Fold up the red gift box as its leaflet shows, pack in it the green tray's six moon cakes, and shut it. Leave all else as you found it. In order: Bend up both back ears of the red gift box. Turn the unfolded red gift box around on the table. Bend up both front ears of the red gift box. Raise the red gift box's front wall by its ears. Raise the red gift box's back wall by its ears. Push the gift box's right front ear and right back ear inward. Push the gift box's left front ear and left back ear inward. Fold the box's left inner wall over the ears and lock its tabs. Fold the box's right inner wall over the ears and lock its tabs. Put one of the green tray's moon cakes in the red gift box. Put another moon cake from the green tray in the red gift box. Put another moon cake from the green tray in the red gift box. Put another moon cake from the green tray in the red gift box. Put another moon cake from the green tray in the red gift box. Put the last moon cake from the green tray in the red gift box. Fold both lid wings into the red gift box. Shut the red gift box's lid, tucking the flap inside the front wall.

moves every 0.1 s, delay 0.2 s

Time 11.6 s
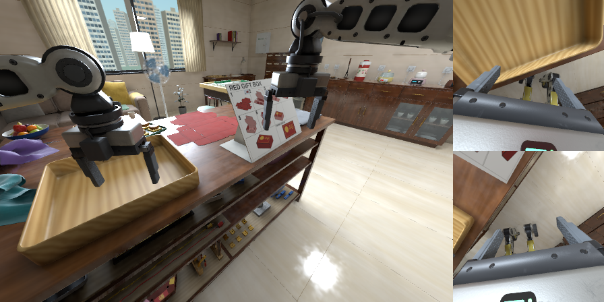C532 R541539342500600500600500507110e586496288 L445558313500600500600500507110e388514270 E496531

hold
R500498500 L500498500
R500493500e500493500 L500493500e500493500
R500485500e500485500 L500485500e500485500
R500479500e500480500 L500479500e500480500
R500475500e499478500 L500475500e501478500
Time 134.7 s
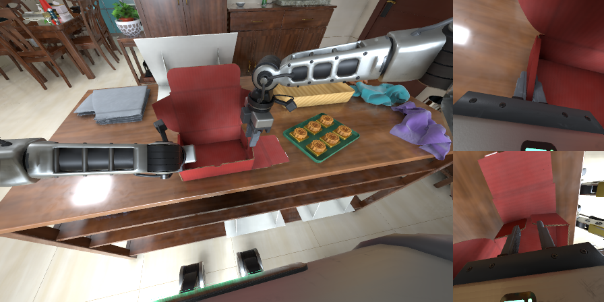C551 R522592338494600499519500402043e587518310 L461604332488576564598500518009e400544280 E488550

R552517511
R550522510500500499480
R546525509500500497500
R538524508501500497500
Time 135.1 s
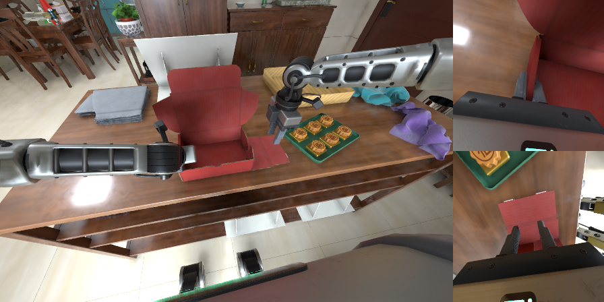C551 R544595343496600499519500402024e599519302 L461604332489576564598500518009e400545280 E488550

R523516505501500497500
R510507502
hold
hold
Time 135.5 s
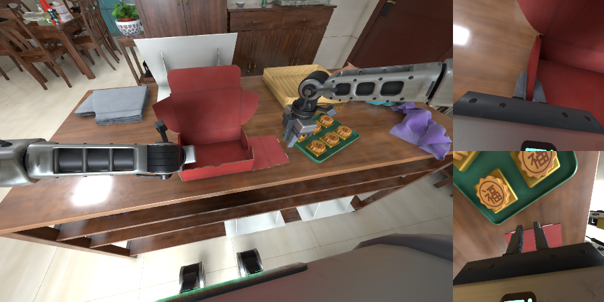C551 R557603345500600500519500402022e605523297 L461604332489576564598500518009e400544280 E488550

hold
R501505500499500503500 L497505502503499499500
R503509500499501506500 L497505502504499496500
R502510500499501507500 L496505502504499495500
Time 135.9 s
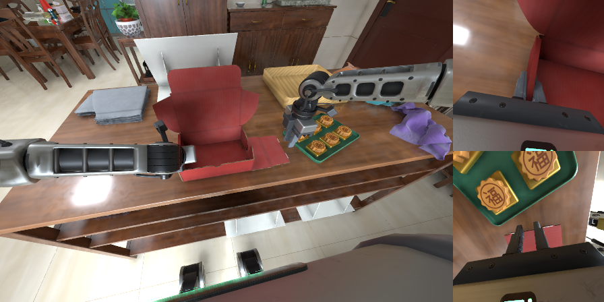C551 R558603345500600500519500402022e605523297 L461604332489576564598499518009e400544280 E488550

R498508500499500507500 L497505502504499495500
R495507500498500507500
R493506500498500507500
R492504499499500506500
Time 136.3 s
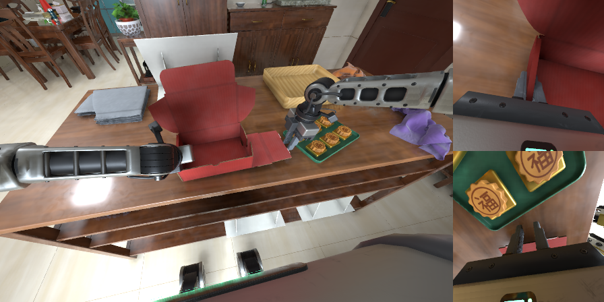C551 R558607345489599498518500402022e607526295 L461604332494576565598492518009e397545277 E488550

R492502499499500507500
R492500498498500511500
R493498499497500514500
R493496499497500516500 L498505502503499502500
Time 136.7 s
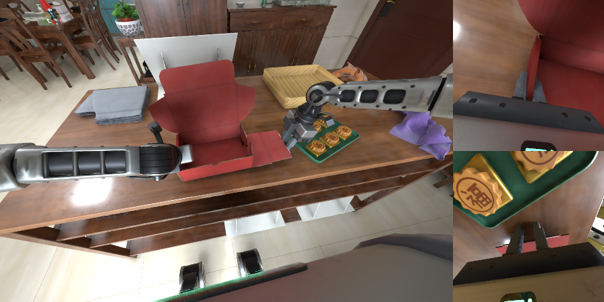C551 R554608344478598496518500402022e608528295 L461604332494576565598492518009e397545277 E488550

R494494499497500516500 L498505502503499503500
R493491499497500515500 L498505502502500504500
R492488499497500513500 L498505502502499505500
R495484500498500510500 L498505502502499505500
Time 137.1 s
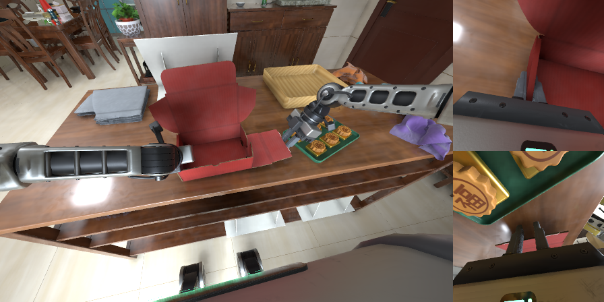C551 R552606344456589492518500402022e611531291 L461604332493576565598494518009e397545277 E488550

R498480500499500507500 L498505502502500504500
R493475499500500501500e503489498
R484471497501500494500
R476471496502500489500 L497505502503499502500
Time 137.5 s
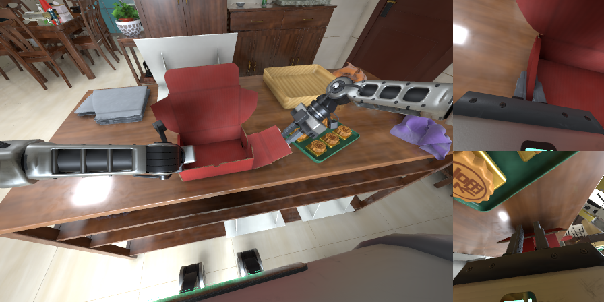C551 R550598343444583490518500402022e613531289 L461604332489576564598499518009e399545279 E488550

R474475495503498488503
R477484496509488490500
R482493498516477493504
R490500499521468498500
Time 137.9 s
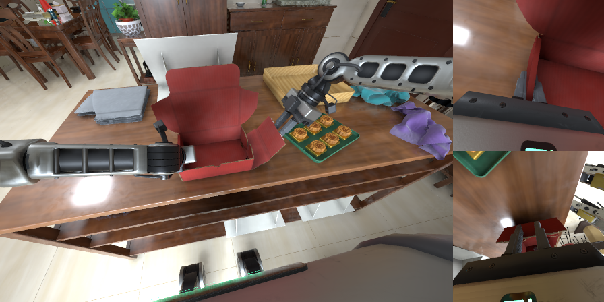C551 R540586342458590493521502402025e611524292 L461604332488576564598500518009e400545279 E488550

R495504500524463501505
R497505502524461501500
R496505503524461499505e503500496
R495503505523460498500
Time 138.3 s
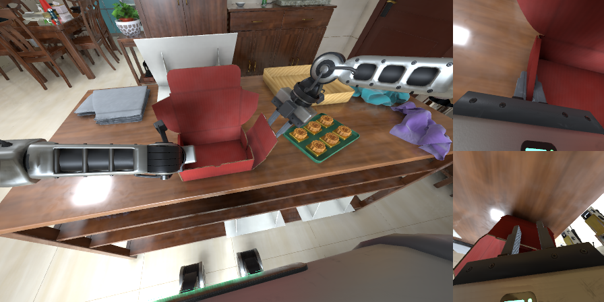C551 R536586341462592504565530430034e610524292 L461604332488576564598500518009e400545280 E488550

R494503504521459497506
R493504504519460496500
R493500506517463495500
R495499505511476496500
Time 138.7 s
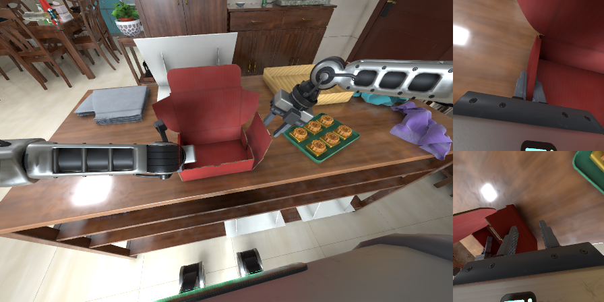C551 R534586343459591512591542492045e611524291 L461603332489576564598500518009e399544279 E488550

R497500502505490499500
R499501501501497500500
hold
hold
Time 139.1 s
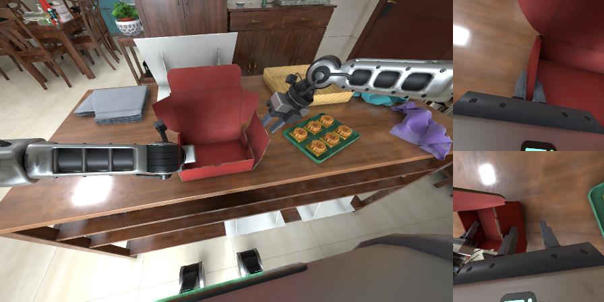C551 R532586345459591513590537525045e610525293 L461603332489576564598500518009e400544279 E488550

hold
R489499498
R478498495500500501500
R473499494
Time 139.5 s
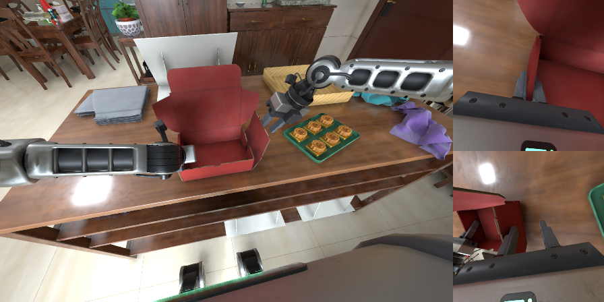C551 R532586345460591512590537524045e609525293 L461603332489576564598500518009e399544279 E488550

R474502495499499502508
R475507497500499503500e487498512
R475511498501500503508e487501512
R476513499504500502500e489504510
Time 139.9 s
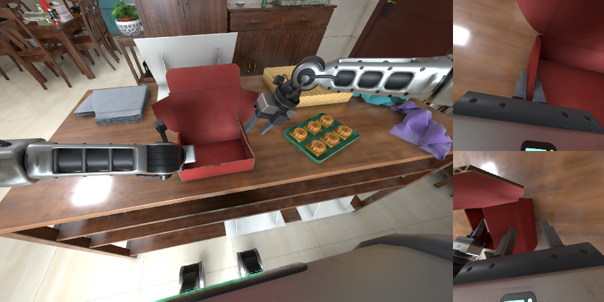C551 R521586343457590512589539525052e605525297 L461603332488576564598500518009e400544279 E488550

R479515500507500500500 L498505502502500502515
R486514501510502495500
R494511501511504491495 L498504502
R499509502513505490500 L498501502
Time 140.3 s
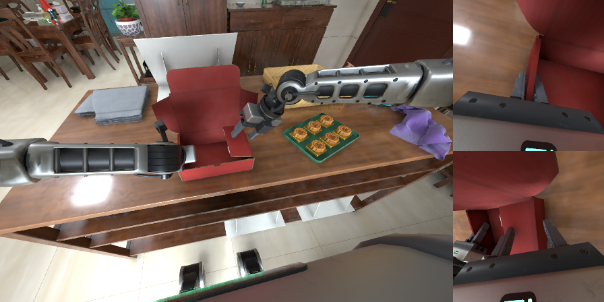C551 R512592342457588519589537528060e600526302 L461604332488576564598500519024e400544280 E488550

R501509502514505490496 L498495501502500500503
R502508501514506491500 L499484499499500499500
R502508500513506491495 L500474496496500497503
R503508499513507491500 L500471493494500496500
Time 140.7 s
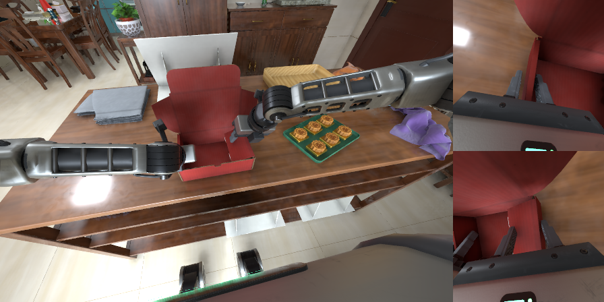C551 R511596342472588539595518526052e595526306 L461602332488575565598500518027e400544279 E488550

R503510499513507491494 L498471491493500496500
R504509500512505489500 L495472489490501496500
R506509501511502487484 L494474487488501496504
R508508501509500490500 L492475486488501496500
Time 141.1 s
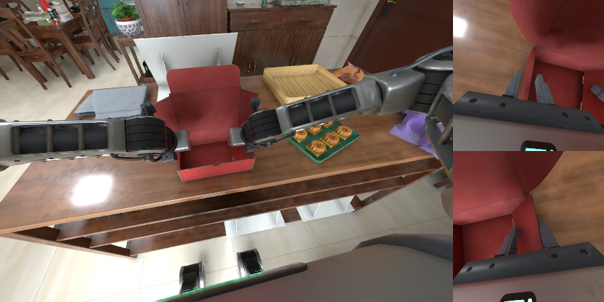C551 R512598342488580558598501519042e588528310 L461589328493582557598496518030e396537278 E488550

R508506501506499494473 L491477486489501496500
R509506501 L494486492493500497500
R510507502 L498496498497500499500
hold
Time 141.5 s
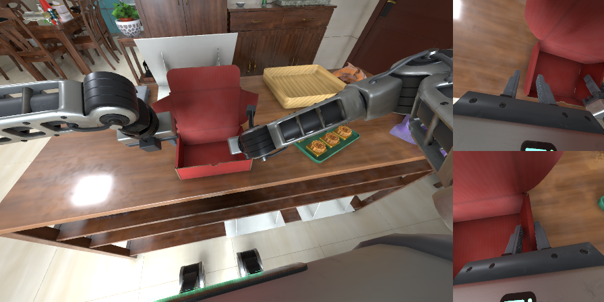C551 R514600343495573568598489519024e583531312 L457579323499590543598493518034e391530274 E488550

hold
R506507501499501499500
R505507501498501502500
R504506501497501504500
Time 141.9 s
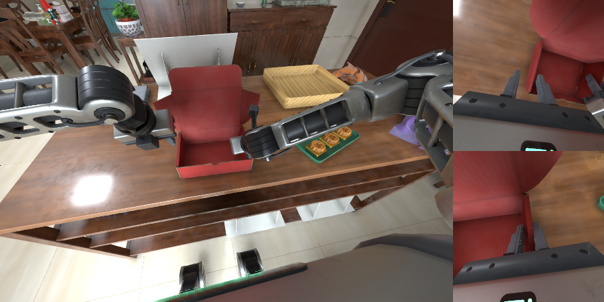C551 R515600343494573568598491519019e585531312 L457578322499591541598493518034e390529273 E488550

R502505500497501505500e508500496
R502504500e504499498
Re500500500
R501504500499499499500
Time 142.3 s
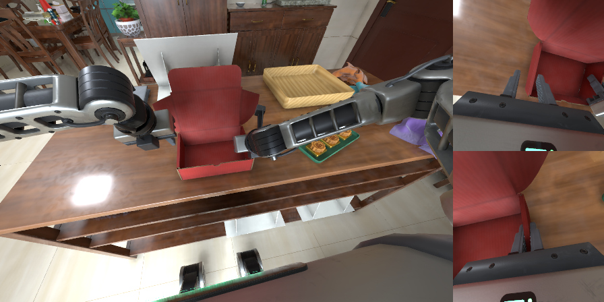C551 R516600343488574567598501518009e589531309 L457579322499591541598493518034e390529273 E488550

hold
hold
R501508500499500500508
R500512499
R500514500
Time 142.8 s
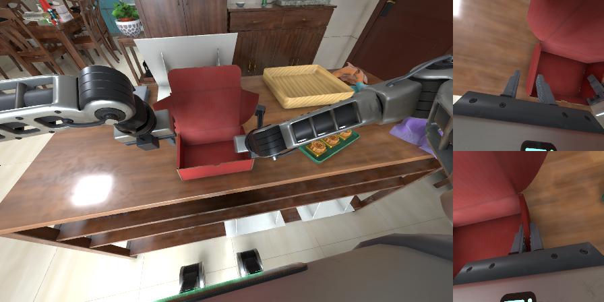C551 R516600343488574567598500518009e589531309 L457579322499591541598493518034e390529273 E488550

R500514500
R501510500
R502508500499500500490
hold
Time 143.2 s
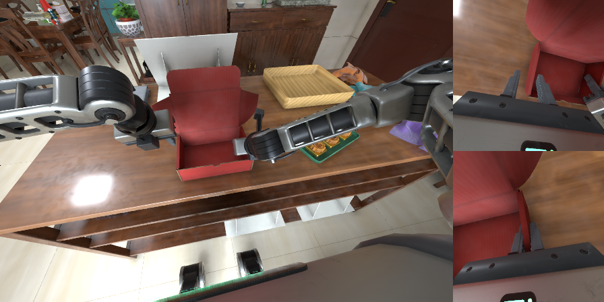C551 R516603343488574567598500518010e588533310 L457579323499591541598493518034e390529273 E488550

R501505500
hold
R501506500
R501510500
R501514500
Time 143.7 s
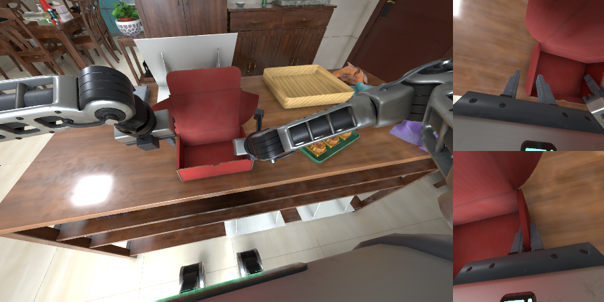C551 R516603343488574566598500518009e588533309 L457579322499591541598493518034e390529273 E488550

R501518500
R502521500500500500506
R502522500
R502521500500499500510
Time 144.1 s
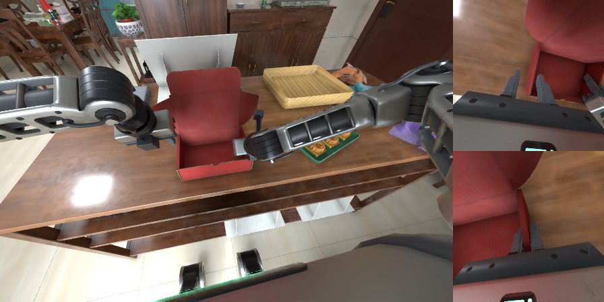C551 R516604344488574566598500518010e588533310 L457579323499591541598493518034e390529274 E488550

R502519501501500500506
hold
hold
hold
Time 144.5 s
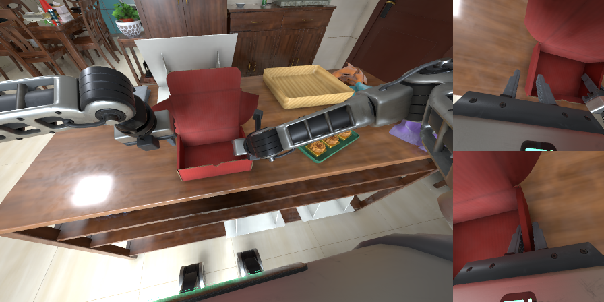C551 R515605343487577563598501519016e588533310 L457579323499591541598493518034e390529274 E488550

hold
R503505503504501499508 L495496500496489496500
R504492501503501500514 L489491498493479491500
R505469496498501501500 L487488496492475490500
R508448490491500501504 L487487494493475490500
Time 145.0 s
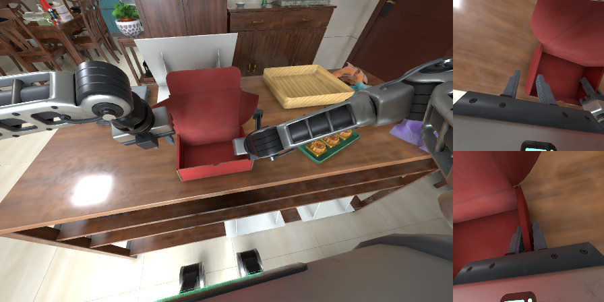C551 R516604342488577562598500518030e588532309 L455577322499593538595490529034e390529273 E488550

R519446486483500500500 L487487495493475490500
R528453485478502500505e531467474 L487489495492476490500
R524469490483512502500e518478483 L488489495492476490500
R516485496491524502506e501489497 L488488495492476490500
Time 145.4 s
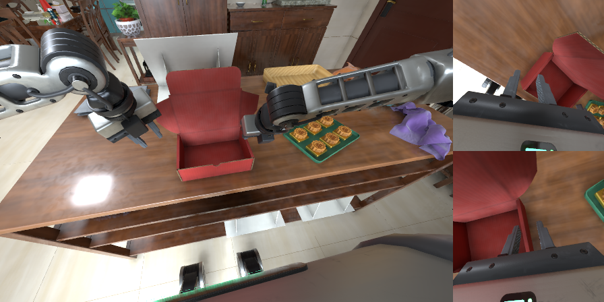C551 R522584338488587548598504517039e597521304 L450572320501596527575481563034e387528270 E488550

R514495500495530501500e493495504 L487489496492475490500
R516496502496531500505e494496504 L487489496492475490500
R518497502497531500500e495496503 L487489495492476490500
R518498502497531500505 L488490495493478491500
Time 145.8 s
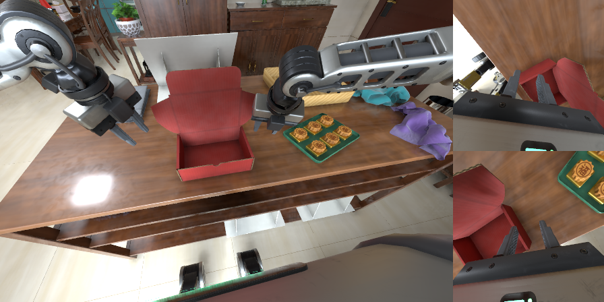C551 R530578336500593537598508481050e600515300 L444566318508598517543481588034e384527266 E488550

R518498502496531500500 L493494497496486494500
R519498503496531500505 L498498499
R519498503496531500500
R519498503496531500505
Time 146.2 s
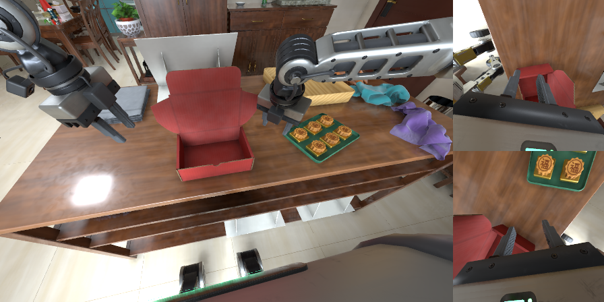C551 R538576337516595528578506438060e598514302 L440563316516598512516486598034e381526261 E488550

R520499505497531500500
R524500508497529500500
R533503517498520500500e510502493
R542506526499511500500e515504489
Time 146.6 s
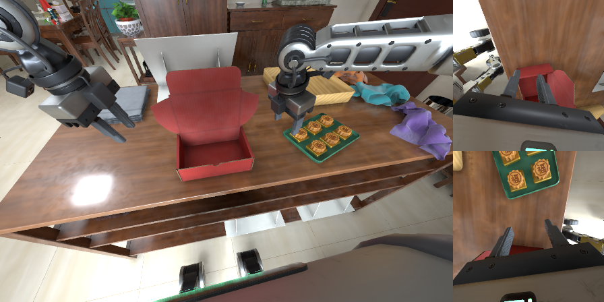C551 R547576339525596513541501409065e598514302 L440563316516598512517486598034e381526261 E488550

R548508532e514505489
R550510535
R550509537
R551510537
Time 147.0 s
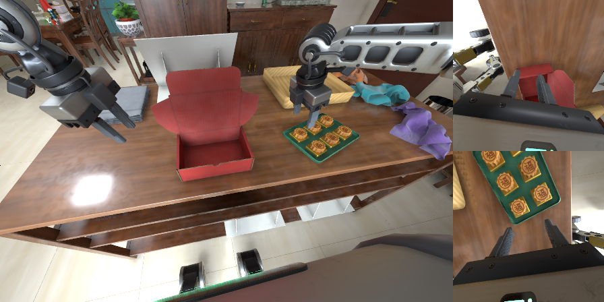C551 R566579350527596507526500404065e603516298 L440563316515598512517486598034e381526261 E488550

R551510537
R550510538
R548509537
R543508533
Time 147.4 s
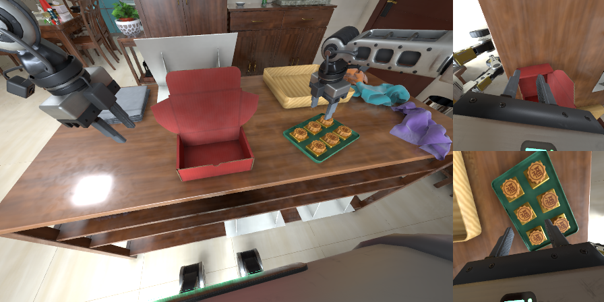C551 R588583366527596507526499404065e604520297 L440563316515598512517486597034e381526261 E488550

R527505521
R511502510
hold
hold
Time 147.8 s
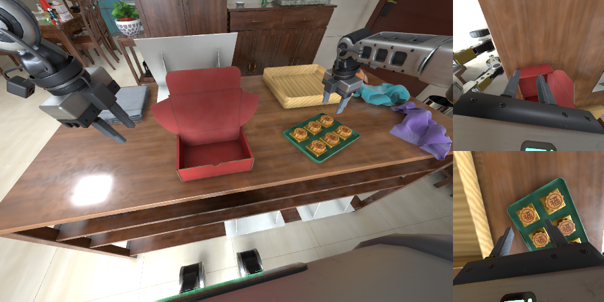C551 R604586377527596507527499404065e599523302 L440563316515598512517486598034e381526261 E488550

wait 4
R500500500
L500500499
hold
hold
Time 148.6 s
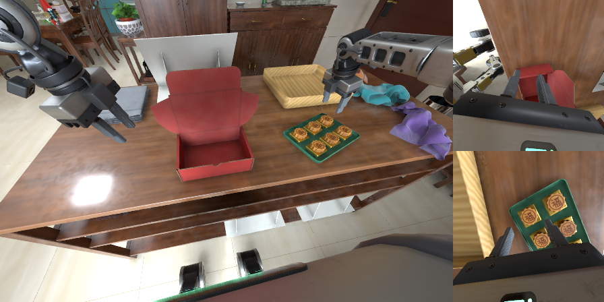C551 R604586378527596508527500404065e598523303 L440563316515598512517486598034e381526261 E488550

hold
R504515500
R508531501
R510538503
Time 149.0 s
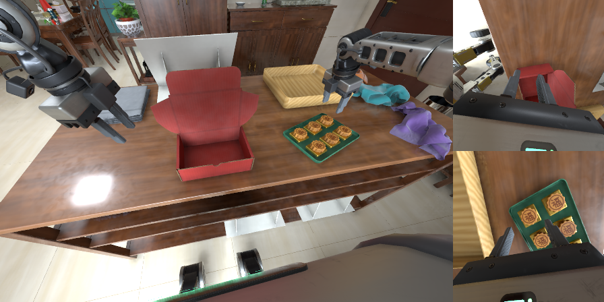C551 R604586378527596508527500404065e599523303 L440563316515598512517486598034e381526261 E488550

R509535503500500501497
R507524502
R504513501
R501505500
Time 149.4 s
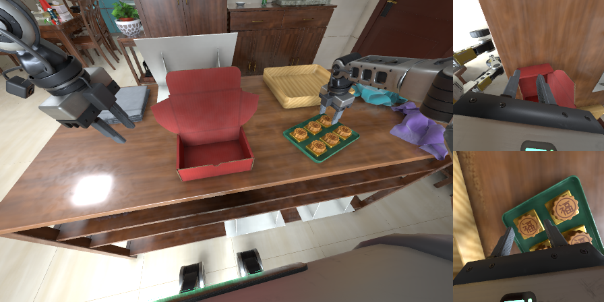C551 R608602379526596507527500404062e596530305 L440563316515598512517486598034e381526261 E488550

R500501500
hold
R500500500500500499494
R500500500
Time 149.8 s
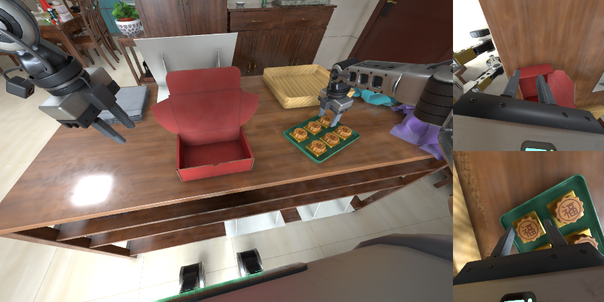C551 R609604379526596507527500404062e595532305 L440563316515598512517486598034e381526261 E488550

R500500500500500500494
hold
R500500500500500500494
hold
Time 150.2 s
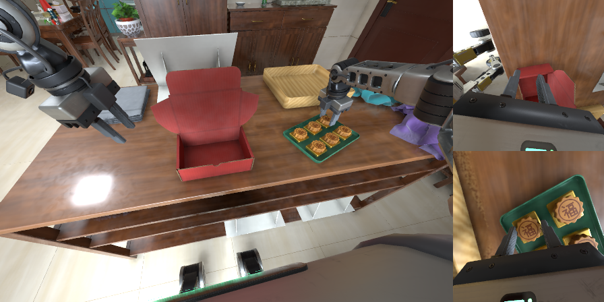C551 R609604379527596507527500404050e595532305 L440563316515598512517486598034e381526261 E488550

R500500500500500500494
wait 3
R500498500
R499489500
R497478499
R495473499
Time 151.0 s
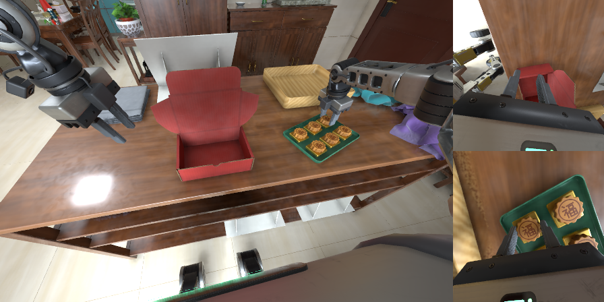C551 R609604379527596507527500404047e595532305 L440563316515598512517486598034e381526261 E488550

R494476499
R496486499e501489498
R499495499
L500500500
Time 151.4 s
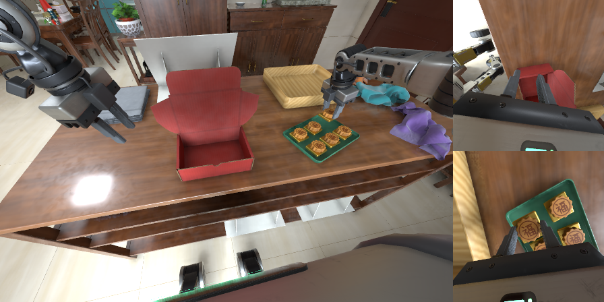C551 R607594379527596508527500404047e597527304 L440563316515598512517486598034e381526261 E488550

hold
R496498498
R479486488
R462475476
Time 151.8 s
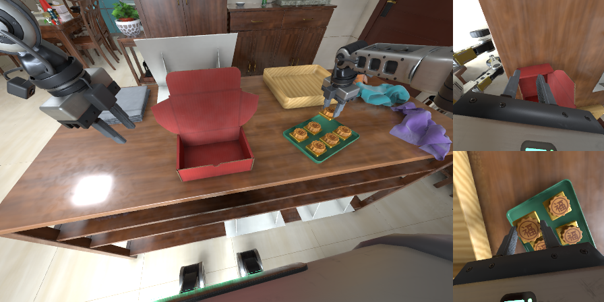C551 R607593378527596507527500404047e598526304 L440563316515598512517486598034e381527261 E488550

R454473471500497500500
R454479471500493500500
R456488472499484500500
R458495473499474501500
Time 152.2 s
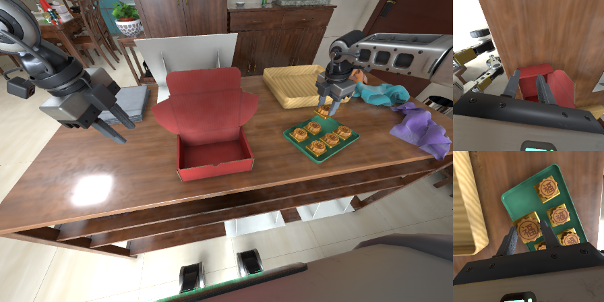C551 R593584370527596509529500404047e603521299 L440563316515598512517486598034e381527261 E488550

R457498473499470501500
R455499472499469500500
R454499472500469500500e501496498
R454499472500469501500e500495499
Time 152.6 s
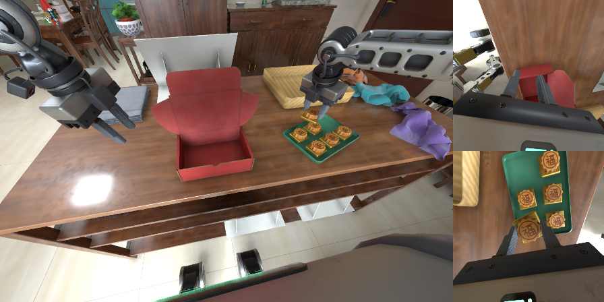C551 R574581358522596517559500419047e607519294 L440563316515598512517486598034e381527261 E488550

R454500472499469501500e496496503
R454500472499470500500
R454499474499470500500
R453499477500472500500
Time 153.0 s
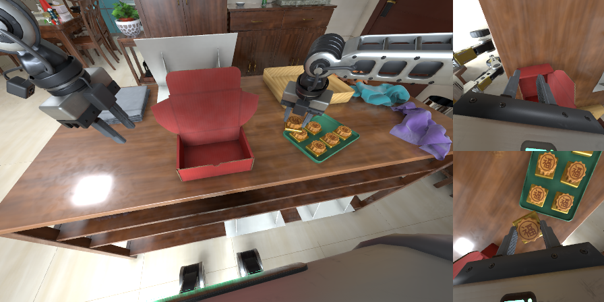C551 R554580346512596525589500455047e607517294 L440563316515598512517486598034e381526261 E488550

R446500483500482500500
R439501489e454492533
R436501494e444491533
R435501497500500501500e440495528
